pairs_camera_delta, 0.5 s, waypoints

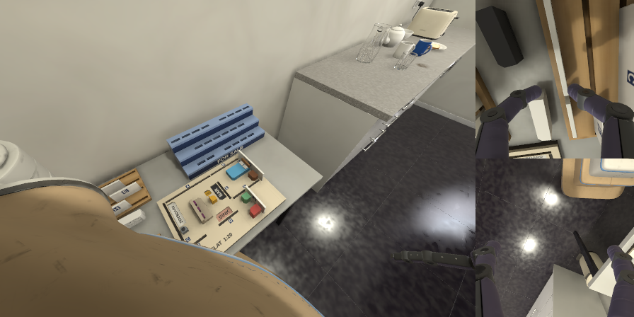R 393 228 312, 0 62 78, -88 -37 30, 126, tips 0 -74 146, 0 74 147. L -524 208 554, 1 62 78, -48 -68 55, 31, tips 0 24 146, 0 -24 146. Base. Head 29 52. Camera 666, 0 -62 -79

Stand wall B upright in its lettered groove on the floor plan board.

R: position x=+0 y=+0 z=+0 thumb thumb_x=+0 thumb_y=+0 thumb_z=+0 index index_x=+0 index_y=+0 index_z=+0 | L: position x=-63 y=+31 z=-13 rotation rx=-0.1 ry=-6.9 rz=-7.8 grip=+1 thumb thumb_x=+0 thumb_y=+0 thumb_z=+0 index index_x=+0 index_y=+0 index_z=+0 | base forward=+0 left=+0 turn_left=+0.0 | head pan=-0.1 tilt=+0.0
